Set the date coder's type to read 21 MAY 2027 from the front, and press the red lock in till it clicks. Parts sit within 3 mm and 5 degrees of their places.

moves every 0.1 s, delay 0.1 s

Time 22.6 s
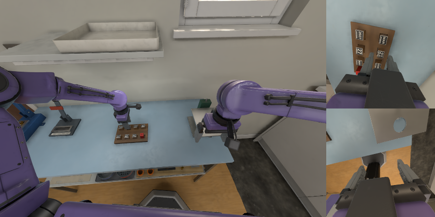C547 R545597302500600500600500502094e612525255 L446640347500600500493500600040e412530292

L499517500
hold
hold
L500501500501500500460
hold
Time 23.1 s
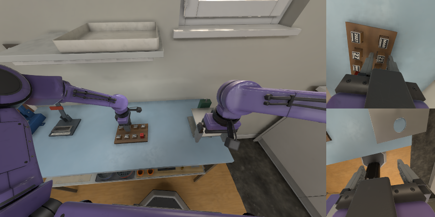C547 R545597302500600500600500502094e612525254 L446645346500600500493500600040e413532295

hold
L500500499500500500500
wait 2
L499489500
L497477500e492491489
L486467500e483488481
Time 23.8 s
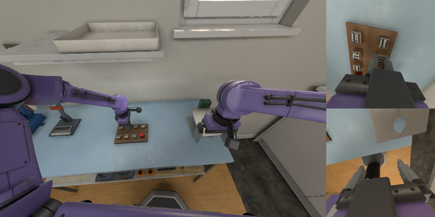C547 R545597302500600500600500502094e612525254 L446645346500600500493500600019e414532295

L471464499e474488475
L453472499e467494473
L440482498e463500473
L432492498e462507474
L429497498e462511475
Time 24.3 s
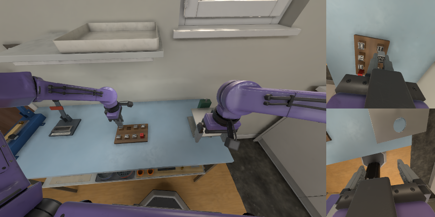C547 R545598302500600500600500502094e612525255 L436634346500600501493499600019e403528286

L428500498e464513476
L427500498e467515477
L427501497e470516478
L426501498e473517479
L427501498e475518481
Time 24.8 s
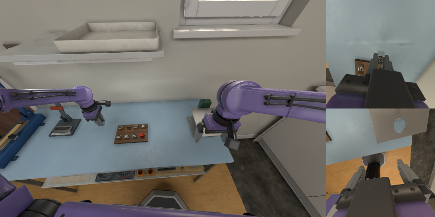C547 R545598302500600500600500502094e612525255 L406633345501600500493500600019e389534276

L427501498e478520484
L427500498e480520486
L427500498e483521489
L427500498e485522492
L427500497e487523497
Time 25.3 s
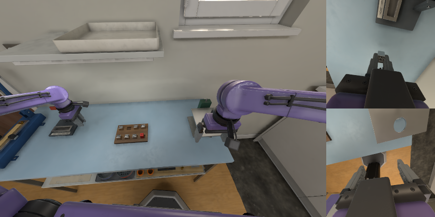C547 R545597302500600500600500502094e612525254 L377633345501600500493500600019e380541269

L426501497e490523501
L427501497e493523507
L430504498e496525512
L437507499
L451512499
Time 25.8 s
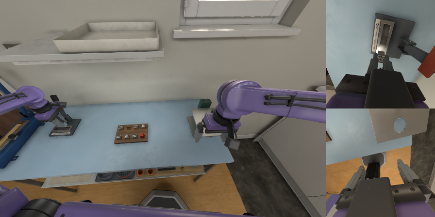C547 R545597302500600500600500502094e612525254 L349633344501600500493500600019e376551270

L466515500
L481513500
hold
hold
L499500500500501500500
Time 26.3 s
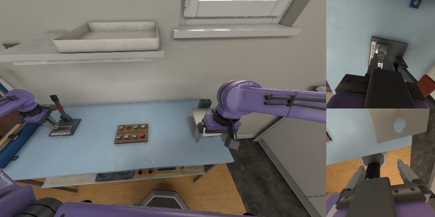C547 R545597302500600500600500502094e612525254 L335638343500600500493500600019e377558275

hold
hold
hold
hold
L499502501
L498504501
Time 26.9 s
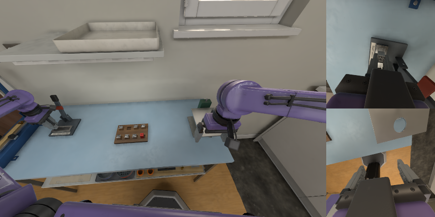C547 R545597302500600500600500502094e612525254 L335638343500600500494500600019e377558275

L497505501
L497506500
L498507500
L499507500
L499507500
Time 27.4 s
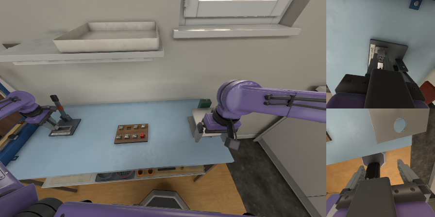C547 R545597302500600500600500502094e612525254 L334640344500600500494500600019e377559277

L499507500
L499507500
L499507500
hold
hold
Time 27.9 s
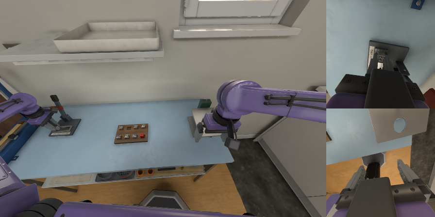C547 R545597302500600500600500502094e612525255 L333643344500600500494500600019e378561278

hold
hold
L500501500500500500521
L500500500
hold
hold
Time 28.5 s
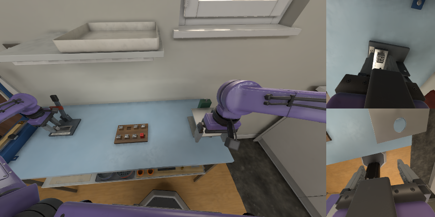C547 R545597302500600500600500502094e612525254 L333644344500600500494500600040e378561278

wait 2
L500494500
L501484500
L511477499
L529476497
L547481495e492474470
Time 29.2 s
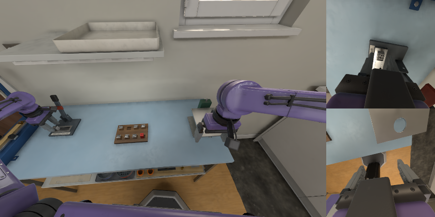C547 R545597302500600500600500502094e612525254 L334641343500600500494500600040e377559276

L560488493
L568495492
L571499492
L572501492e505476488
L572501492e508477494
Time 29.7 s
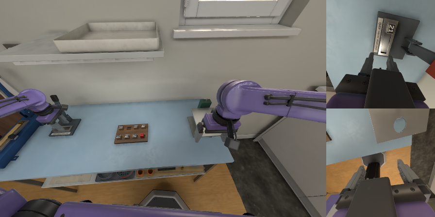C547 R545597302500600500600500502094e612525255 L356636342500600500494500600040e376548266

L573501492e510478498
L573501491e513477503
L573501491e515478507
L573501492e517479510
L573501492e520480514
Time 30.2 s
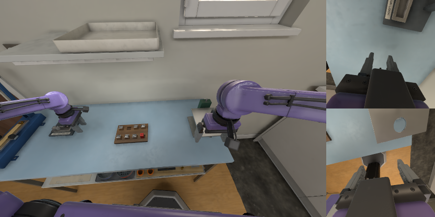C547 R545597302500600500600500502094e612525255 L384636339499600500494500600040e380539266

L573501492500499499500e523480517
L573501492e525481520
L573501492e528482522
L573502492e531483524
L573502492e535485525
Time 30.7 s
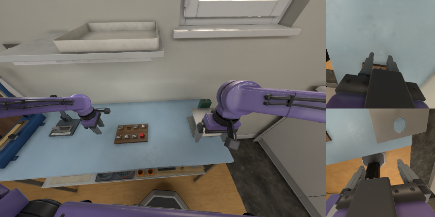C547 R545597302500600500600500502094e612525255 L409636336500600500493499600040e389531272

L573502492e538486526
L573502492e540488526
L571501492e542489525
L568502492
L560502493e546489518
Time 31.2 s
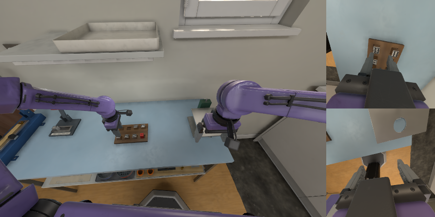C547 R545597302500600500600500502094e612525254 L437636334499600500493499600040e404525282

L549502494e541491514
L535501496
hold
hold
hold
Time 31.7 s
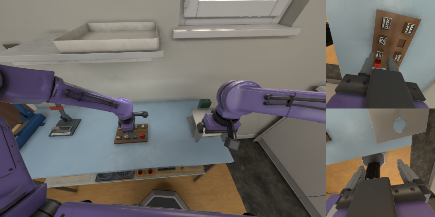C547 R545598302500600500600500502094e612525255 L457637331500600500493500600040e418522288

L501500500
hold
hold
hold
L500508499e509501504
L501517499e516502508
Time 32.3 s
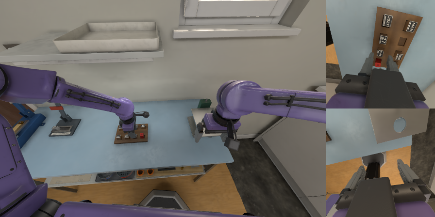C547 R545598302500600500600500502094e612525255 L458637331500600500493500600040e418522288

L501523499e519505512
L501523500e515507512
L500517500
L499509499500500500500
L499504499
